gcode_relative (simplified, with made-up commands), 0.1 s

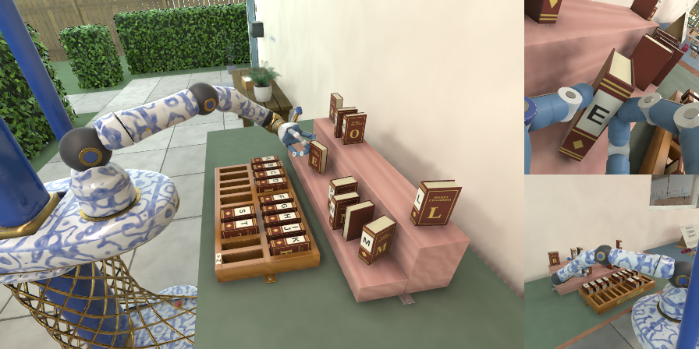R 676 132 991, 44 -89 -12, -90 -43 -6, 16, tips 0 -24 146, 7 10 141, -6 11 141. Base. Camera 430 -666 1430, 8 83 -55, 99 -14 -7

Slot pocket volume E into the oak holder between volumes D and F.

G91 G1 X-4.0 Y-2.2 Z6.6 A6.7 B-3.5 C-3.6 S1.6
